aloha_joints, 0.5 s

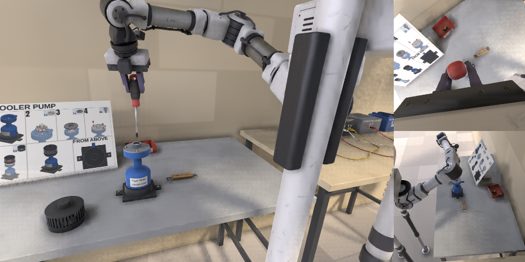R joints 3 118 -84 103 -85 106 -58, 612 337 356, 44 -19 -88, -40 -92 0, 33. Torso joints 687. Base. Camera -93 407 441, 88 -36 -31, -36 -93 4
[0.044, 2.060, -1.462, 1.797, -1.487, 1.842, -1.008, 0.30, 0.687, 0.000, 0.000, 0.000]

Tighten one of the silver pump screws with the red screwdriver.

[-0.095, 2.060, -1.525, 1.771, -1.526, 1.846, -0.966, 0.00, 0.688, 0.000, 0.000, 0.000]
